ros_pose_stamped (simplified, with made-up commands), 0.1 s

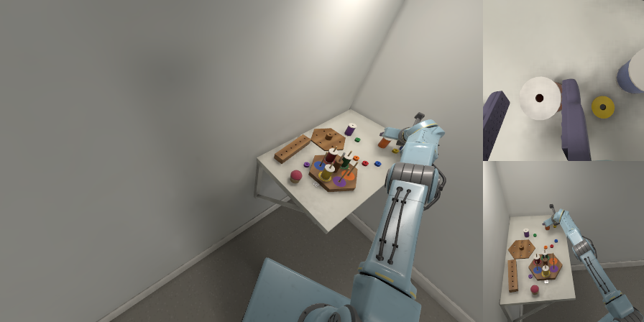R 905 -151 70, 71 7 -70, 8 -100 -1, 51. Base. Camera 10 218 656, 59 28 -76, 43 -90 0
pose: {position: {x: 0.9047, y: -0.1509, z: 0.0699}, orientation: {x: -0.921, y: -0.037, z: -0.386, w: 0.020}}
gripper: {position: 0.0507}
base: {forward: 0.0000, left: 0.0000, turn_left: 0.000}

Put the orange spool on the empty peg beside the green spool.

pose: {position: {x: 0.9048, y: -0.1473, z: 0.0580}, orientation: {x: -0.921, y: -0.037, z: -0.387, w: 0.020}}
